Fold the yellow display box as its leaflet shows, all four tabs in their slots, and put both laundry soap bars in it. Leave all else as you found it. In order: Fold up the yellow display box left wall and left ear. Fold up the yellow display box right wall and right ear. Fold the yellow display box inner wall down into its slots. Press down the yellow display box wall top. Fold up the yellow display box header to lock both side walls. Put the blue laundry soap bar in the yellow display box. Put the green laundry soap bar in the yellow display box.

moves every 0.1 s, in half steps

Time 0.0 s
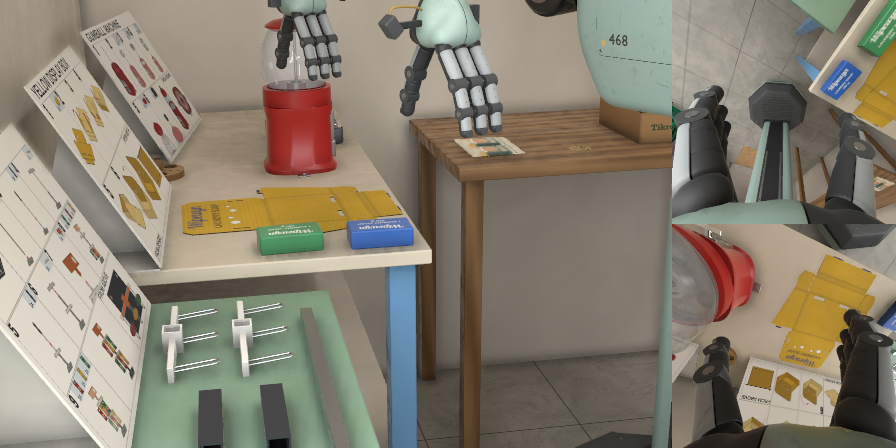C518 R489562656501600501553500415126t500425645i523574647m500574647r477574647e552473695 L536561545500600500447500585126t500576645i523426647m500426647r477426647e601475508

R504498500 L504498500
R502492500 L504494500
R502480500e496484496 L502482500e496486502
R504466500e496468498 L502468498e496468502
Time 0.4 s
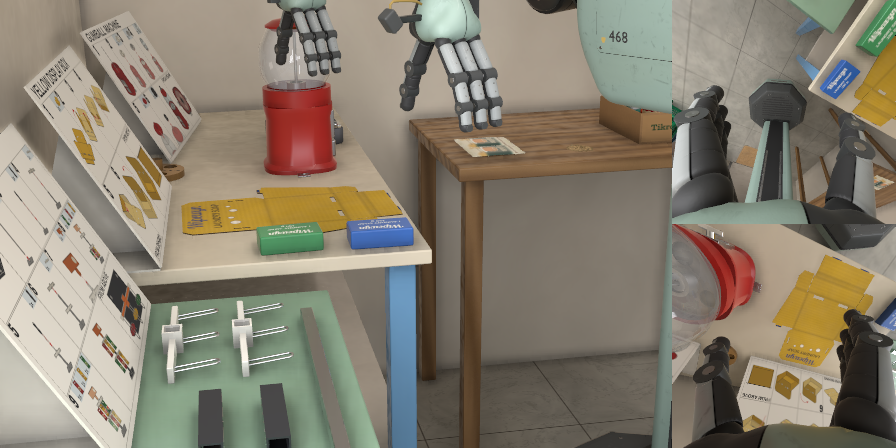C518 R489559656501600500553500415126t500425645i523574647m500574647r477574647e552471695 L536558545500600500447500585126t500576645i523426647m500426647r477426647e601473508

R504454500e498456496 L504454498e498458502
R504448500e500456494 L506448500e500458504
R502450500e498458496 L504452500e498458504
R504458500e496460496 L502460500e496462504
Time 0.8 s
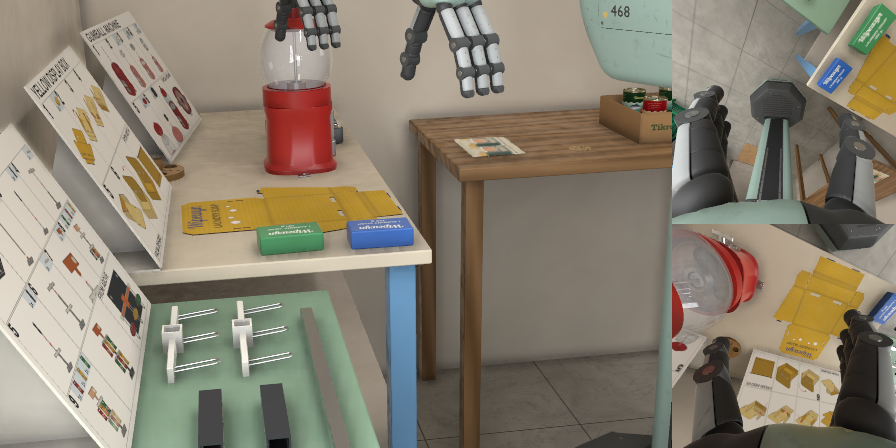C518 R490549657501600500553500415126t500425645i523574647m500574647r477574647e553462694 L536548545500600500447500585126t500576645i523426647m500426647r477426647e601464508

R502458498e496460496 L502458500e496462504
R502460498e496462496 L502460500e496462502
R504462500e496462498 L504462500e496462500
R504462500e496462498 L504462500e496462500
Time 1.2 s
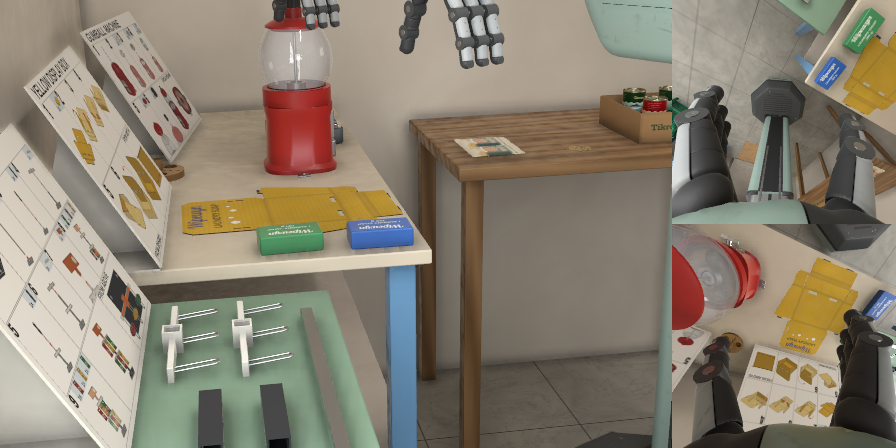C518 R489542656501600500553500415126t500425645i523574647m500574647r477574647e553453694 L536541545500600500447500585126t500576645i523426647m500426647r477426647e601455508

R504466500e494464500 L504468498e494466500
R504480500e494476500 L502482498e494478500
hold
hold
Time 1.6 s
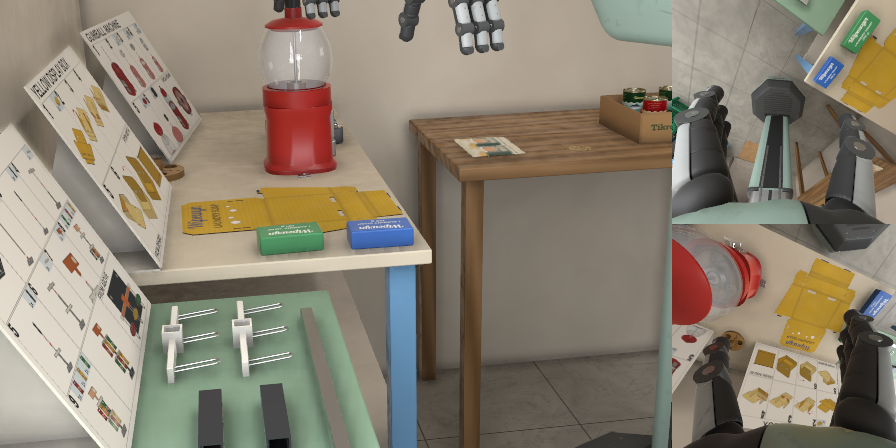C518 R490538657501600500553500415126t500425645i523574647m500574647r477574647e552448695 L536537545500600500447500585126t500576645i523426647m500426647r477426647e601450508

L504496500
hold
hold
R507506482494488508500t500503500i500496500m500496500r500496500 L502506492500500502500t500496500i500504500m500504500r500504500
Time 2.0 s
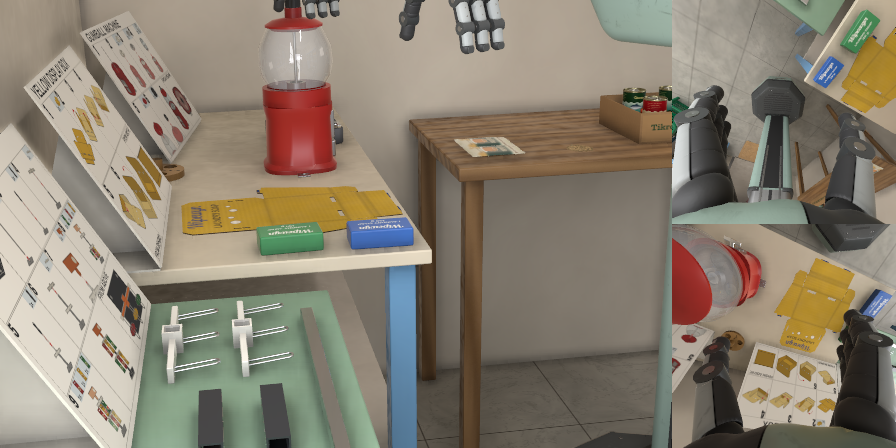C518 R490537656500600500553500415126t500425645i523574647m500574647r477574647e552448695 L536536545500600500447500585126t500576645i523426647m500426647r477426647e601449508

R512520455487470521500t500507500i500493500m500493500r500493500 L497518478500498504500t500493500i500507500m500507500r500507500
R515530437481458527500t500510500i500490500m500490500r500490500 L494524470500496504500t500490500i500510500m500510500r500510500
R517530433477456529500t500511500i500490500m500490500r500490500 L494522468500496504500t500489500i500510500m500510500r500510500
R517532435477456529500t500509499i500490499m500490499r500490499 L494524466500496504500t500490500i500511500m500511500r500511500
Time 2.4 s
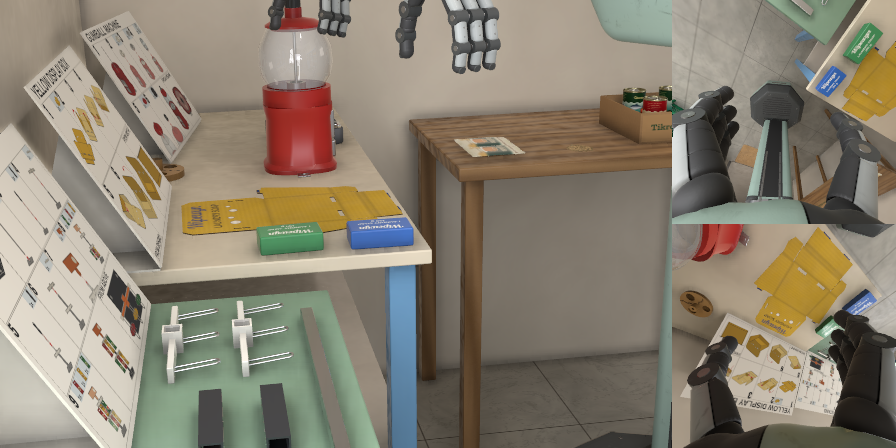C518 R492544642483597483577502436108t500436646i523562647m500562647r477562647e556457706 L534542538497600500445498583109t500564645i523438647m500438647r477438647e601452504

R515534433478456531500t500507499i500489499m500489499r500489499 L492526466500496506500t500492500i500511500m500511500r500511500
R515532433480456531500t500506500i500489500m500489500r500489500 L492524468502496506500t500494500i500511500m500511500r500511500
R515532433479456529500t500506500i500489500m500489500r500489500 L494526468502496504500t500494500i500511500m500511500r500511500
R515534433479454529500t500507500i500489500m500489500r500489500 L494526466500496504500t500494500i500511500m500511500r500511500
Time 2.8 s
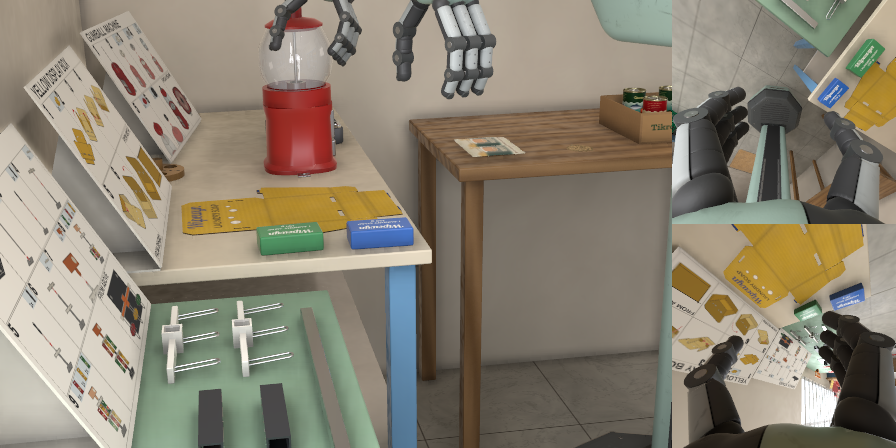C518 R494552627472587460592513464089t500442645i523549647m500549647r477549647e557472716 L532548531494600501442496582089t500557646i523451647m500451647r477451647e602456498

R513534435477456529500t500508500i500488500m500488500r500488500 L494524468500496506500t500493499i500511500m500511500r500511500
R513534435478456531500t500509500i500489500m500489500r500489500 L494526468t500492499i500511500m500511500r500511500
R513534435480456531500t500510500i500495500m500495500r500495500 L494524468500498504500t500491500i500512500m500512500r500512500
R511534435479454529500t500510500i500496500m500496500r500496500 L492524468500496506500t500490500i500511500m500511500r500511500
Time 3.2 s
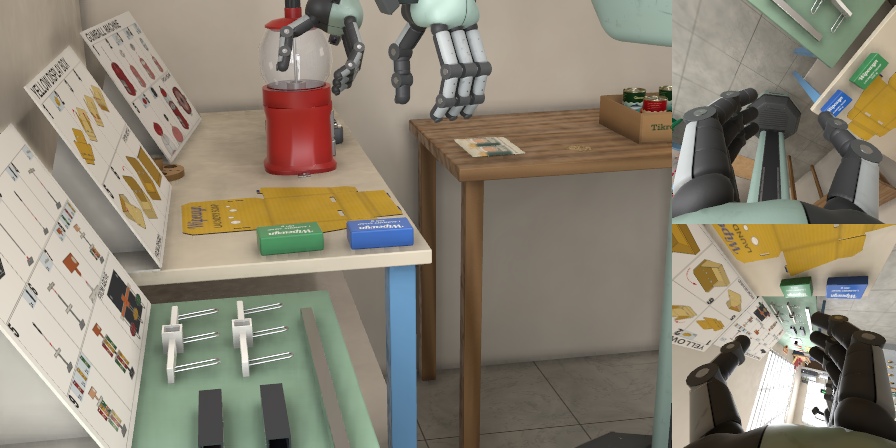C518 R496559612472572437595531493069t500451645i523538647m500538647r477538647e556481718 L530554524491600501441493580067t500549645i523464647m500464647r477464647e602460494

R511536431481454529500t500510500 L492526468500496506500t500490500i500505500m500505500r500505500
R508534429485452527500t500505500i500499500m500499500r500499500 L494526468500496504500t500490500i500505500m500505500r500505500
R508532423491450524500t500507499i500494499m500494499r500494499 L494526468500496504500t500490500
R506530420499448522500t500501500i500499500m500499500r500499500 L492524468500496506500t500489500
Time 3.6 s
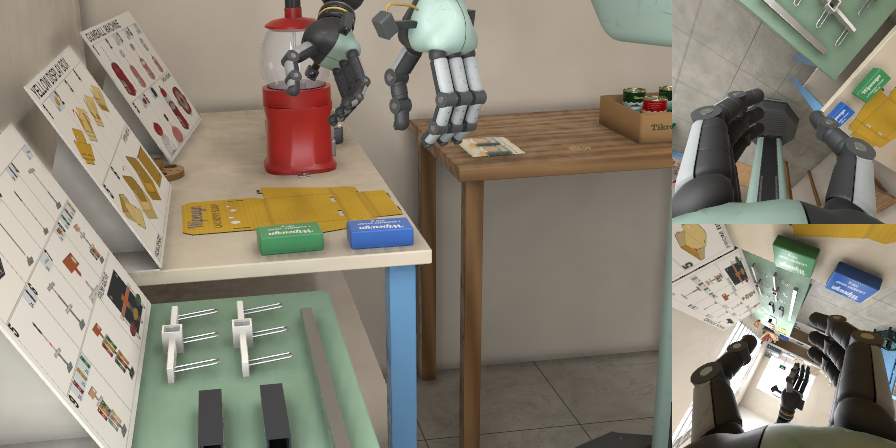C518 R498567595486561422584549523058t500459645i523535646m500535646r477535646e547499716 L528560518487599501439491579051t500538645i523470647m500470647r477470647e603464490

R502526418507448520500t500503500 L494524466500496506500t500495499i500504499m500504499r500504499
R502522416513448517500t500507499i500498500m500498500r500498500 L494526466500496504500t500487497i500508498m500508498r500508498
R502518414521448515500t500503500i500501500m500501500r500501500 L494524468500496504500t500498500i500499500m500499500r500499500
R502514414527450515500 L494524468500496504500t500499500
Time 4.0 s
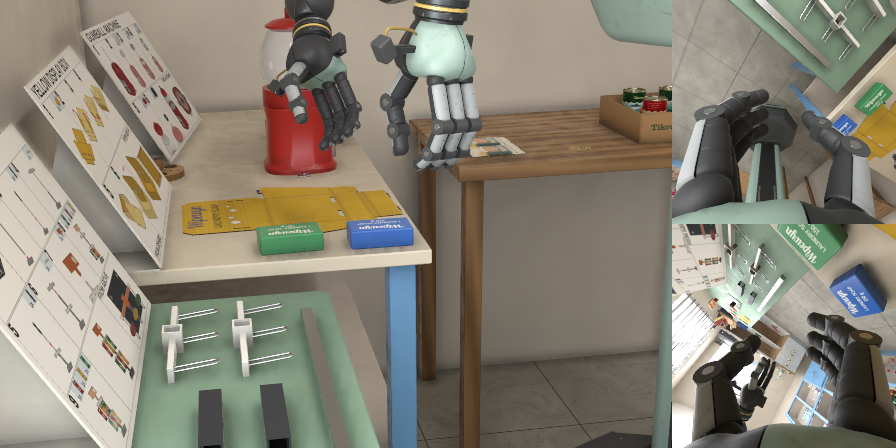C518 R497572577508569428561553558054t500463645i523535646m500535646r477535646e532528696 L525566511484599501437489577039t500530644i523473646m500473646r477473646e604468487

R502512416529452515500 L494526466500496504500t500502501i500496501m500496501r500496501
R504512416529452517500e424482346 L494524468500498506500
R504512414527450519500e434446351 L494524470500498506500
R502512418523452521500e451428364 L494524468500496506500
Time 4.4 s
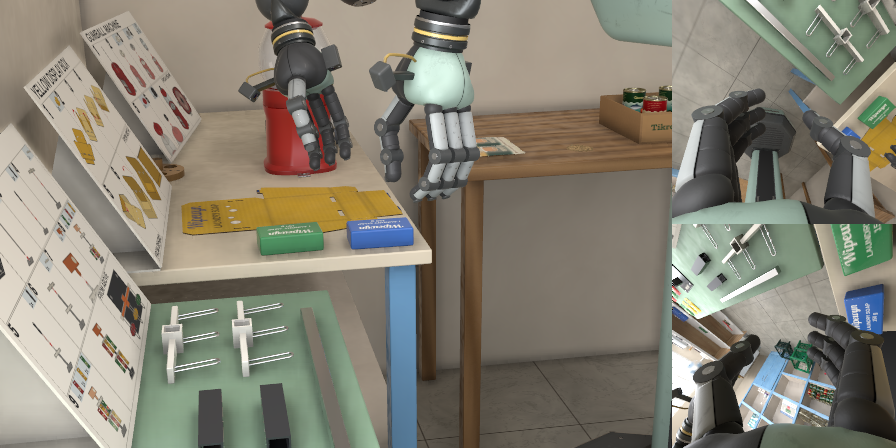C518 R498576559522583449527545585056t500462645i523536646m500536646r477536646e515526664 L523572503481598501435487575043t500532645i523471647m500471647r477471647e605472484

R500510418519454525500e467424369 L494524468500496504500
R500510418516454529500e481424373 L494524470500496504500
R500512418512454531500e494426376 L494524470500496506500
R500514420510454532500e506428380 L497528472
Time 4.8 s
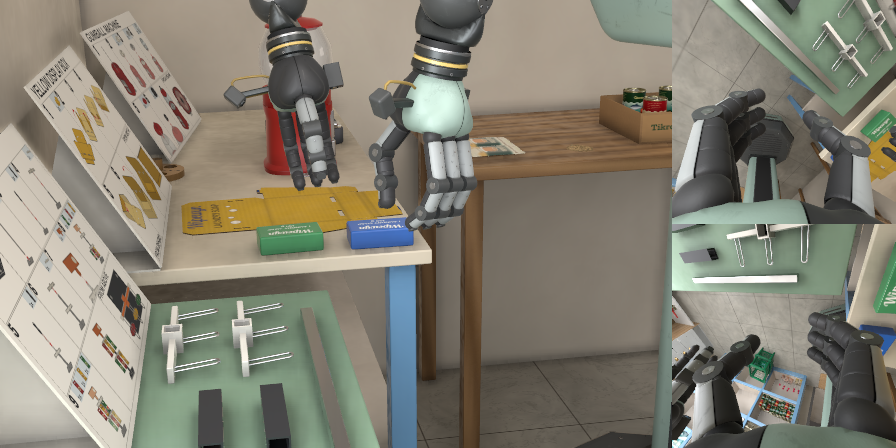C518 R497579541518592466486536592056t500462645i523536646m500536646r477536646e510509637 L521578496478597501434484573043t500532645i523471647m500471647r477471647e605476481

R500514422506454532500e516444389 L497532480500498502500
R500514422504452532500 L497534486500498502500
R502516426504454532500 L497536490500498504500
R502524430504458530500 L497534490
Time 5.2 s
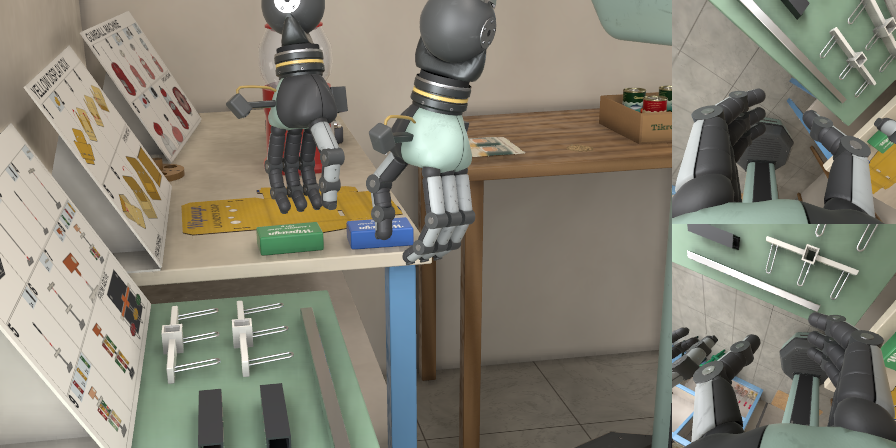C518 R496584524506596474447525581056t500462645i523536646m500536646r477536646e516500614 L520586493476597501433483572043t500532645i523471647m500471647r477471647e604481480

R503540440503464528500 L499534490500498502500
R502536460501476518500 L500526494
R501518484498490508500
hold
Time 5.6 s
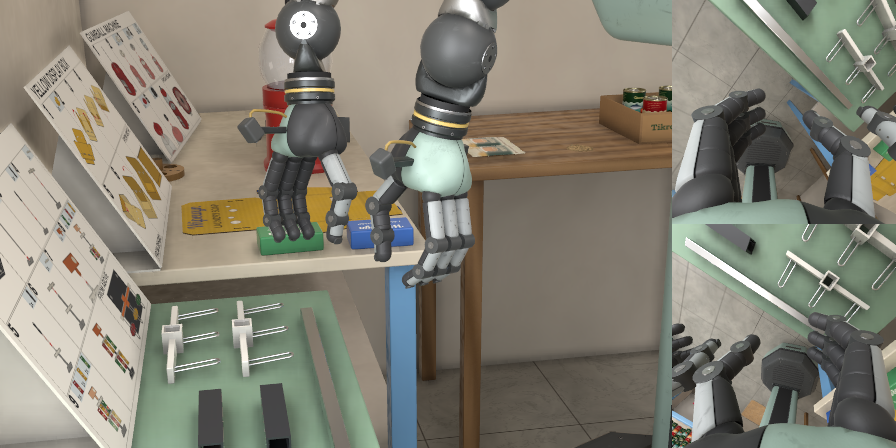C518 R496590516499597476433518572056t500462645i523536646m500536646r477536646e521501602 L520591491476597501433483572043t500532645i523471647m500471647r477471647e604485479

hold
R504498506500500500500
hold
hold
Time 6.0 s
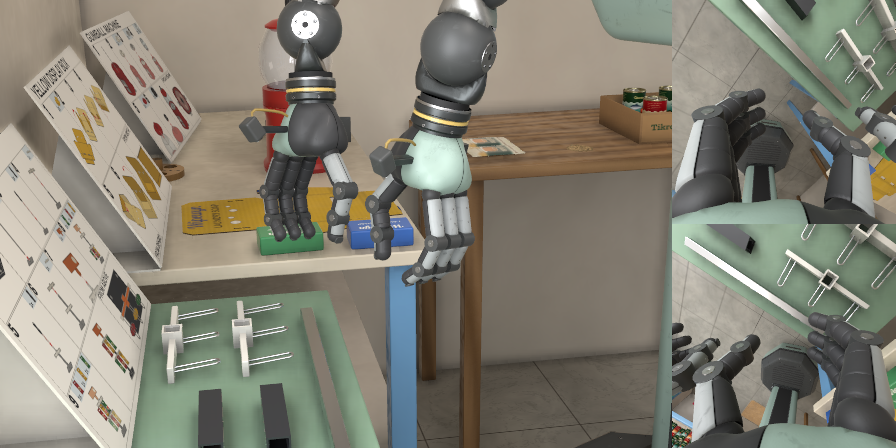C518 R496590517499597476433518572056t500462645i523536646m500536646r477536646e521501602 L520590491475597500433483572043t500532645i523471647m500471647r477471647e604485479

hold
L502498502
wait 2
R504496504 L502496504
hold
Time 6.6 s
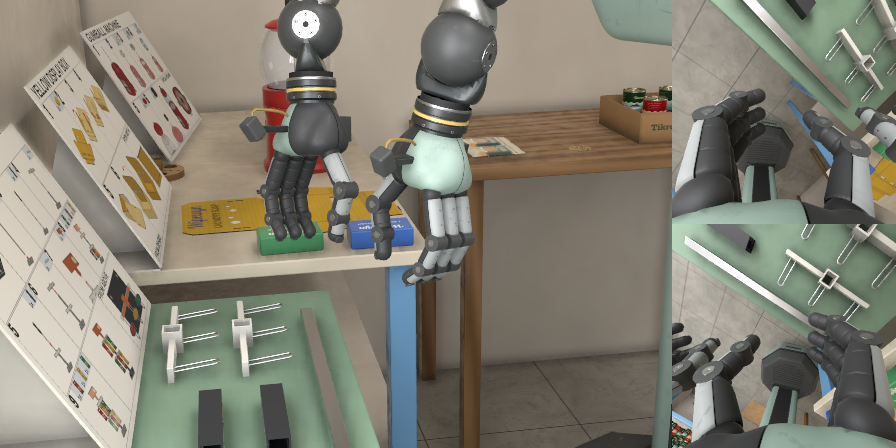C518 R496589517499597476433518572056t500462645i523536646m500536646r477536646e521501603 L520590492476597501433483572043t500532645i523471647m500471647r477471647e604485479

R502498504 L502496502
hold
hold
B500500499
L502498502 B500498492
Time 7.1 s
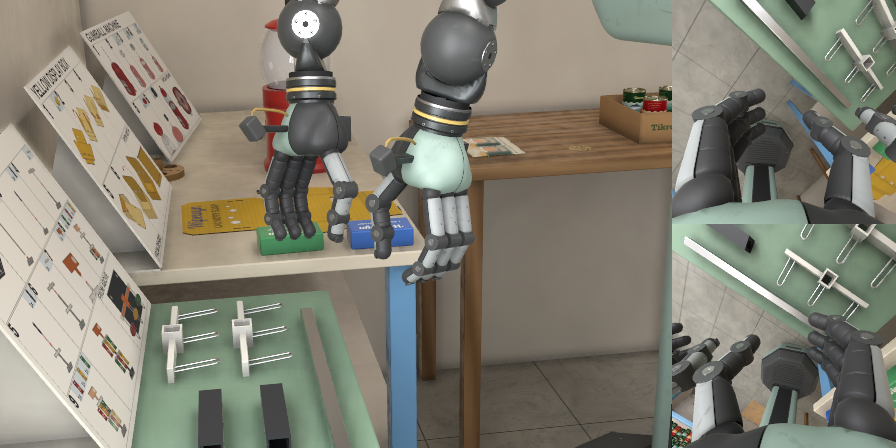C518 R496590517499597476433518572056t500462645i523536646m500536646r477536646e520501603 L520590492475597501433483572043t500532645i523471647m500471647r477471647e604485479

B501494480
B501491466
B501487454
B501485444
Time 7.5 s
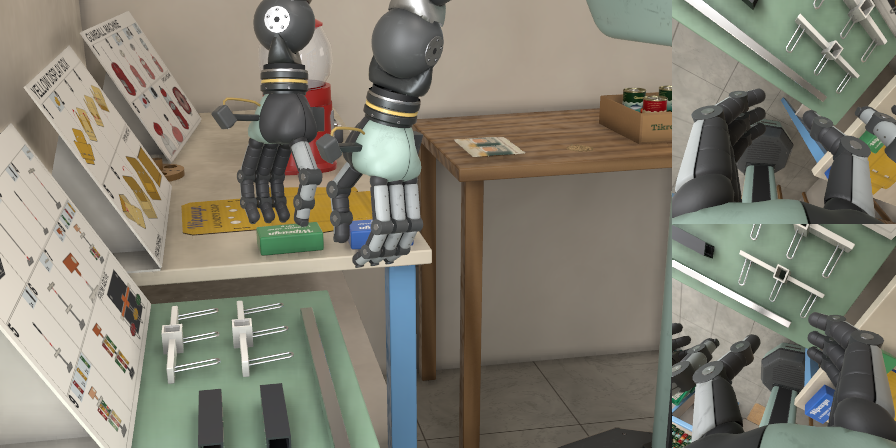C518 R484590538497597476442517579056t500462645i523536646m500536646r477536646e519501618 L505590510476597504442482579043t500532645i523471647m500471647r477471647e590485487

B502482435
B502481430
B502480426
B501480426
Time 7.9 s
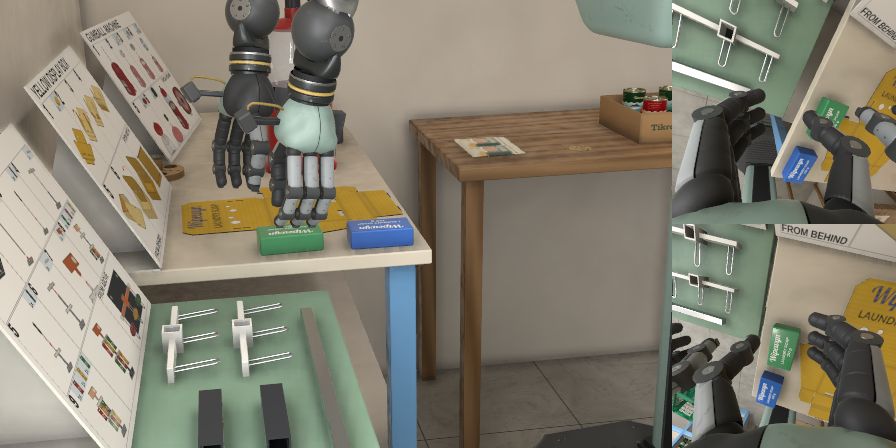C518 R469590581492597477460518590056t500462645i523536646m500536646r477536646e520501650 L483590549477597509460483590043t500532645i523471647m500471647r477471647e562485507

B501481429
B501482433
B501484440
B501487451
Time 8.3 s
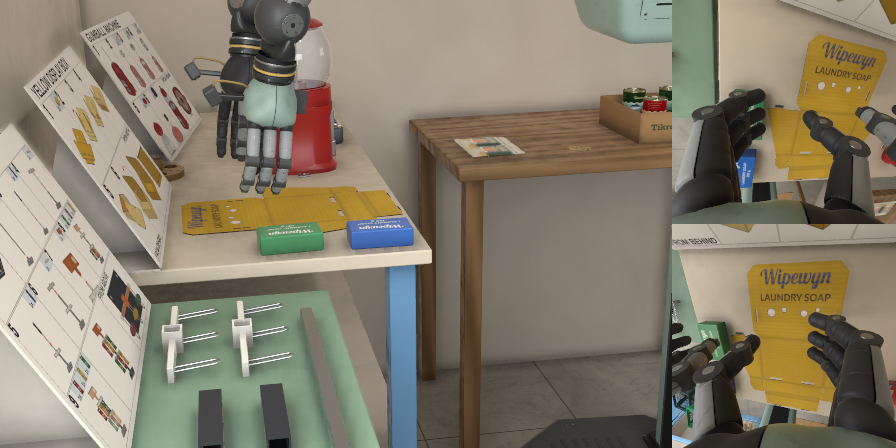C518 R464590623487597479479518596056t500462645i523536646m500536646r477536646e528501681 L472590589479597513479483596043t500532645i523471647m500471647r477471647e539485532

B501490462
B501493474
B501497487
hold
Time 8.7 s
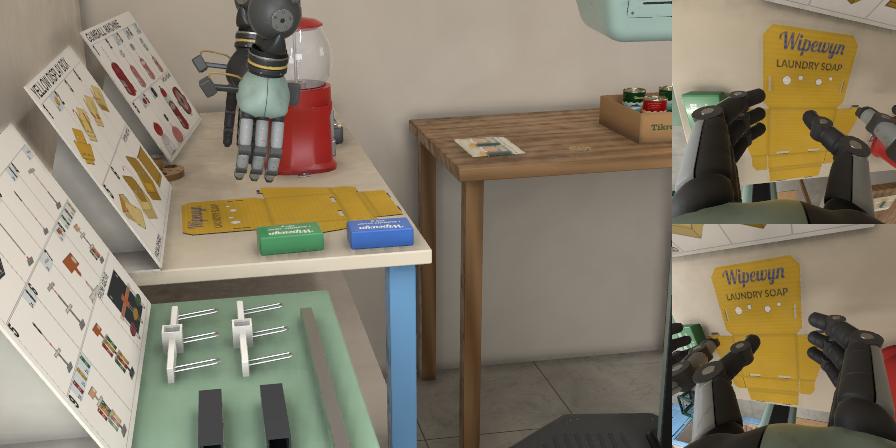C518 R464590636486597480485518597056t500462645i523536646m500536646r477536646e533501693 L469590602480597514485483597043t500532645i523471647m500471647r477471647e532485544

hold
hold
hold
hold
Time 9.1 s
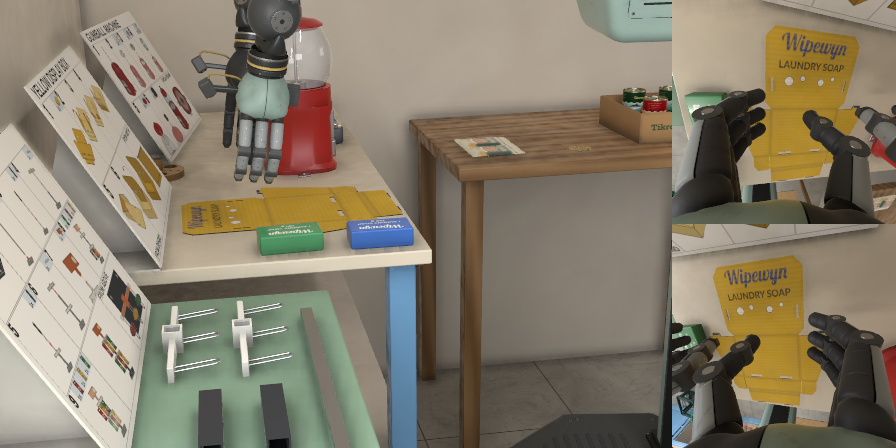C518 R464590635486597480485518597056t500462645i523536646m500536646r477536646e532501693 L469590601480597514485483597043t500532645i523471647m500471647r477471647e532485544

R502534500 L498534498
R502570498 L494568494500498500500
R502584498 L494582492
R502578496500498502500 L494574494
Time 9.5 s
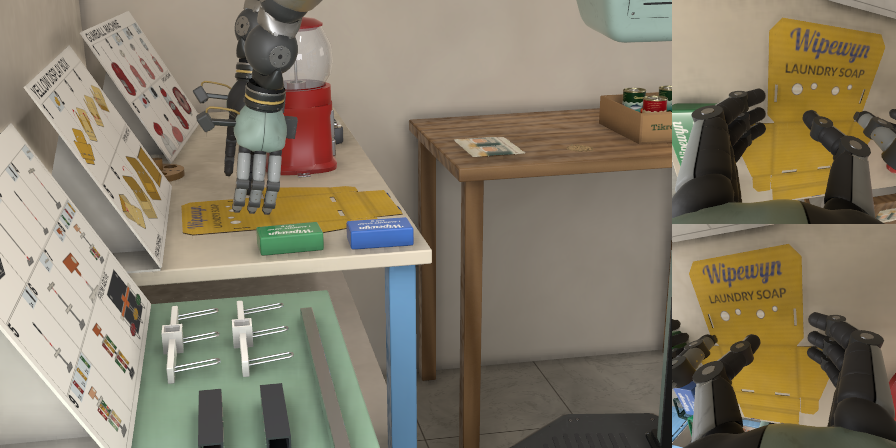C518 R464604635486597480485518597056t500462645i523536646m500536646r477536646e532508690 L468604600480597514484483597043t500532645i523471647m500471647r477471647e530493546

R504556498 L498552496e494552506
R504528500 L502528500e496538500
R504510502 L504510500e498520502
L504508502r500498501
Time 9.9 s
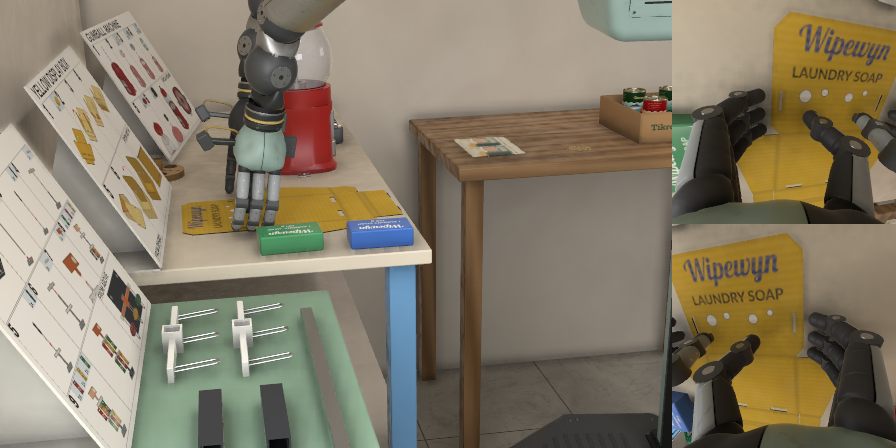C518 R464610635485597480484517597056t500462645i523536646m500536646r477535646e533513688 L467609599480597514484483597043t500532645i523471647m500471647r477472646e529499546

hold
Rr500501501
R504504502 Lr500497502
R512504503r500502502 L512504503r500496502
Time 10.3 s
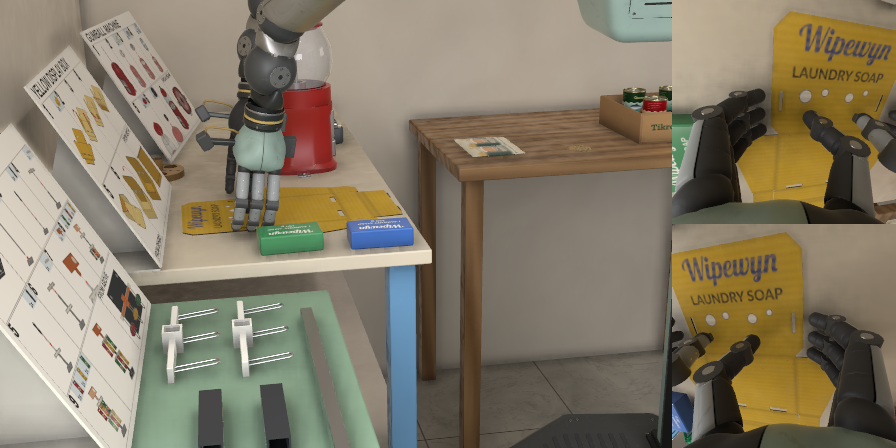C518 R464610635485597481484517597056t500462645i523536646m500536646r477535646e533513687 L467609599480597513484483597043t500532645i523471647m500471647r477472646e529500547

R522504505 L522502507
R534502508498502500500 L533502510r500495502
R545504512r500504502 L541502512
R553504515 L551504513r500494502
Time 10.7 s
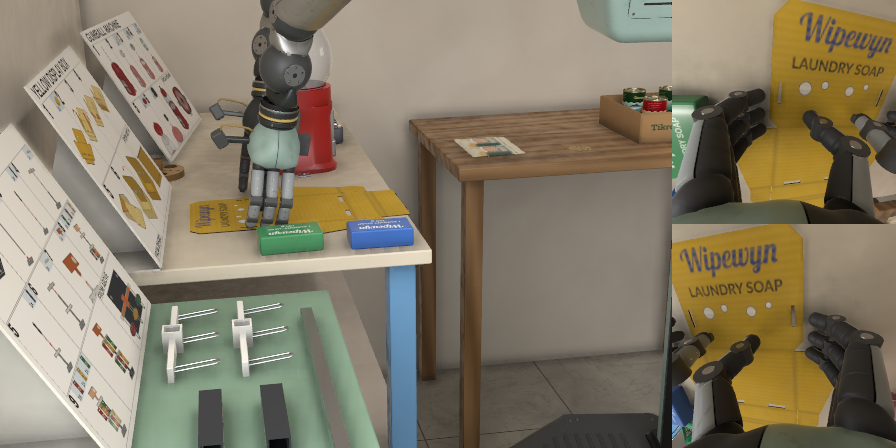C518 R471610636485597481484517597056t500462645i523536646m500536646r477533646e533513696 L474609601480597514484483597043t500532645i523471647m500471647r477471646e530499544

R559504519498502498500r500506501 L559504517500502500500
R563506521 L563504519
R563506521r500507501 L563504519r500494502
R563506521500502500500 L563504519
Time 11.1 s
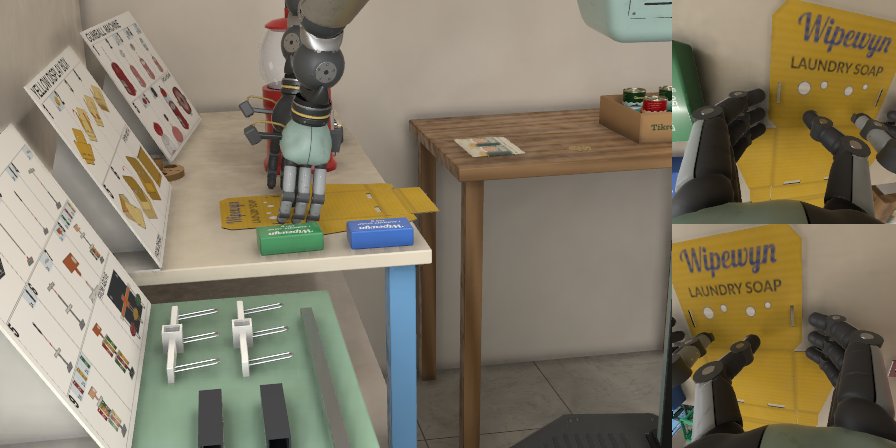C518 R482610640485597480485517597056t500462645i523536646m500536646r477534646e536512708 L484609605480597513485483597043t500532645i523471647m500471647r477471647e531498541

R563506521r500507501 L563504519502502500500
R563506519500502498500r500507501 L561504517
R559506519498502498500r500507501 L557504515
R547506516498502498500r500507501 L545504514r500495501
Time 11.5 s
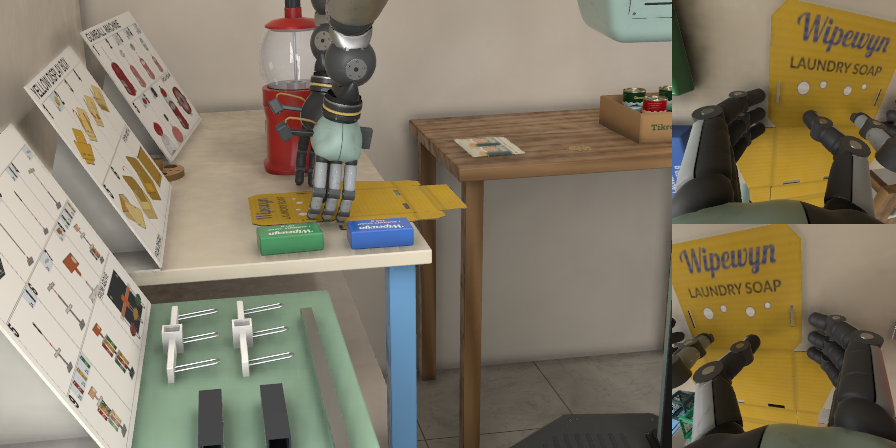C518 R495610644484597481486517598056t500462645i523536646m500536646r477535646e539512717 L497609609480597514486483598043t500532645i523471647m500471647r477470647e531498540

R535504512 L535502510500502500500
R520492507502502498500 L520488503502502500500
R514480507504500498500 L518474497504502500500
R524480509512500493500r500501500 L538470492510506499500r500501500e516484459
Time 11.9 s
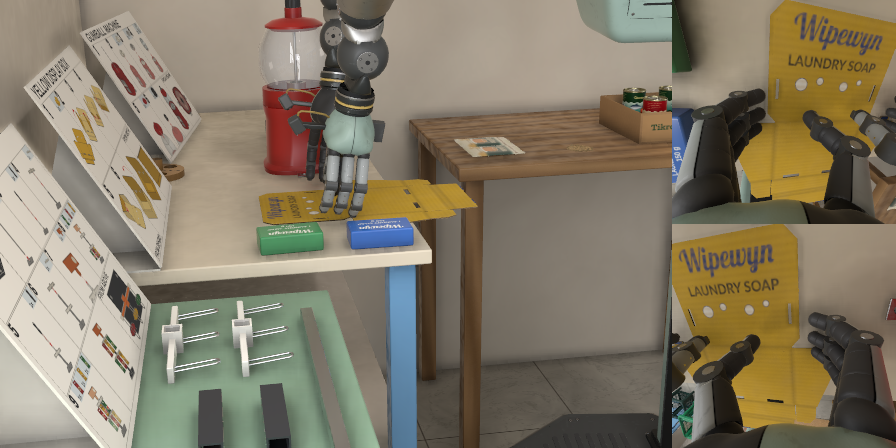C518 R499607646486598484487515598056t500462645i523536646m500536646r477541647e540511720 L502606609481597516488481597043t500532645i523471647m500471647r477466648e532496538

R545492516523500489500r500496499 L566476489518510499500r500504499e527490437
R553502517527500487500r500495499 L577482484520512499500
R551506517527500487500e481486451 L575486484520512499500
R541508516523500489500e481474449 L575486488520512499500
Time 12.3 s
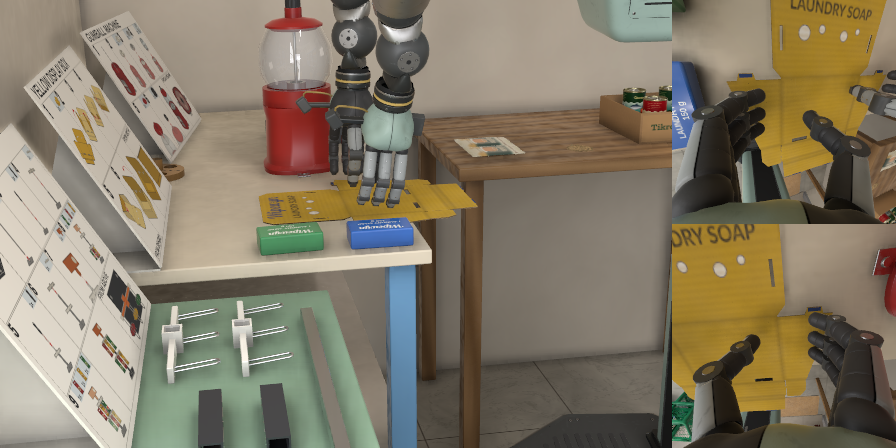C518 R510608650496600503488496599056t500462645i523536646m500536646r477537646e537508712 L518602607483593532496467594043t500532645i523471647m500471647r477469647e539495523

R531512512518498491500e486476455 L575488488520512499500
R518514507510498495500e490486468 L575486488520512499500
R508514504e497492484 L575486488520512499500e564538423
R504510502 L579488486520512497500
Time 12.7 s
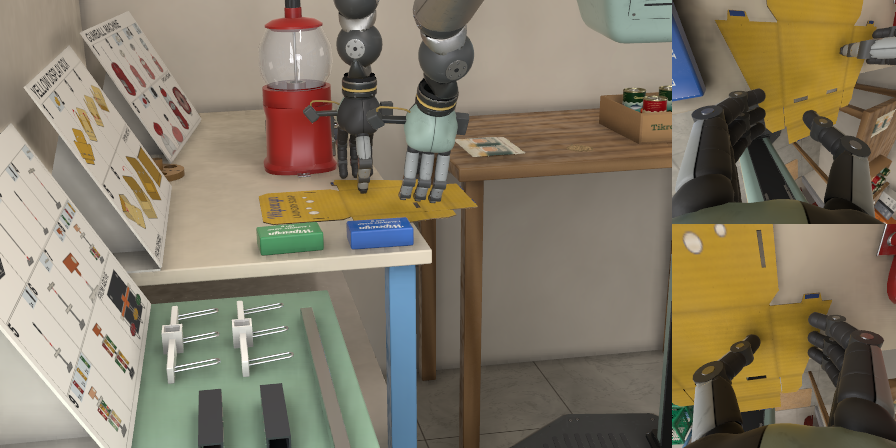C518 R513611652498600509487491599056t500462645i523536646m500536646r477537646e535504706 L535599604488587547504453588043t500532645i523471647m500471647r477469647e551501506

R502506502 L571488488518510497500
L542492496510506499500
L514498499504504500500
L500500502
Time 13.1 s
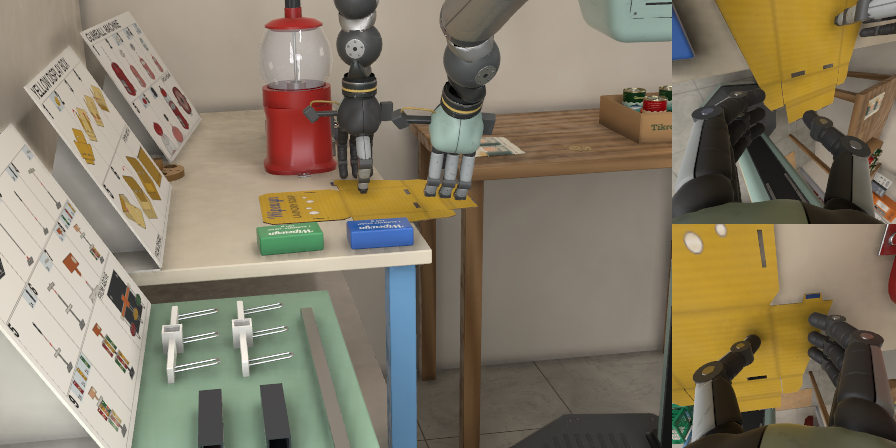C518 R513611651499600509487491599055t500463645i523536646m500536646r477537646e535503706 L543598603490584554508447584043t500532645i523471647m500471647r477469647e561504497

hold
hold
Rt500499500
hold
L500500502
Rt500499501
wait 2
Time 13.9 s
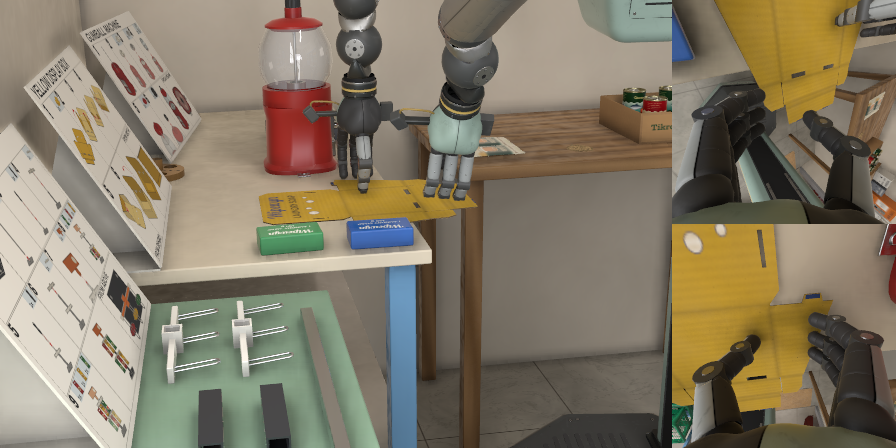C518 R513611651499600509486491599055t500463645i523536646m500536646r477537646e535503706 L543598603491584554508447584043t500532645i523471647m500471647r477469647e561504497

R502506502t500498501 L500538502
R502508502 L498572506e489552511
L499578512e485560519
L499564520e477546527
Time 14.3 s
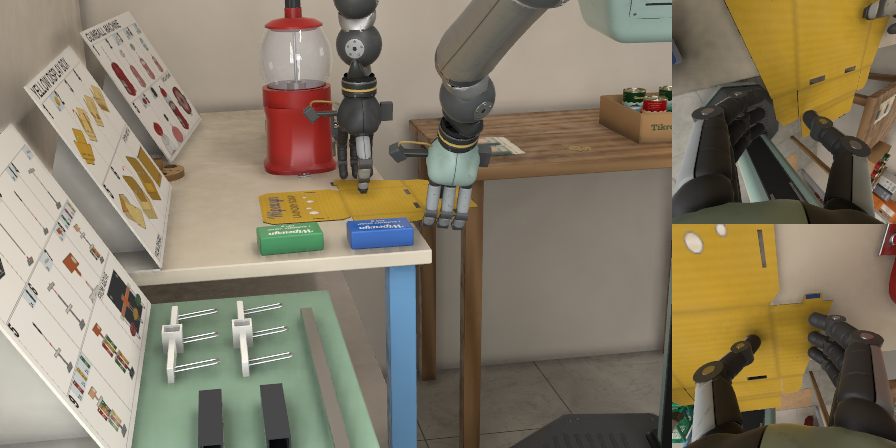C518 R513611651499600508486492599055t500463645i523536646m500536646r477537646e535504706 L542611604491584554508447584043t500532645i523471647m500471647r477469647e559513500

L498530530498502500500e470524532
R502508504 L496498536498502498500
L497476524496502494500
Rt500497501 L499466510494504492500
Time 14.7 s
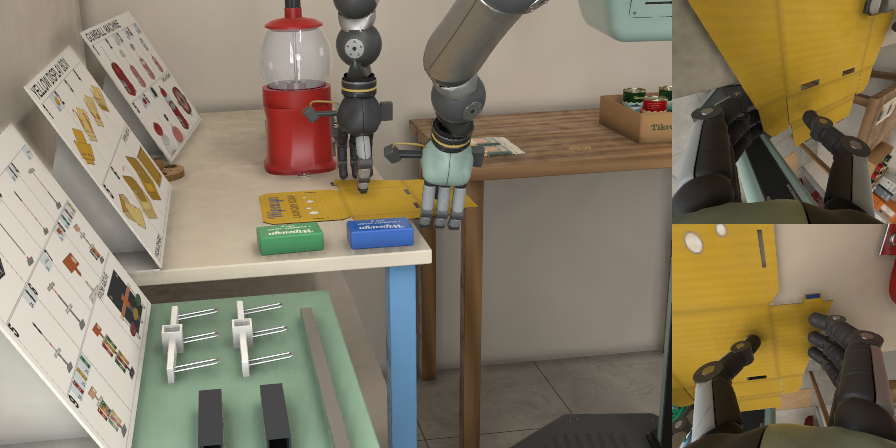C518 R513611651499600508486492599055t500463645i523536646m500536646r477537646e535503706 L541612610494585552508449586043t500532645i523469647m500471647r477469647e552515506

L498462508492508490500
L497464514489508489500
L495468524487508489500
L494474532487508489500
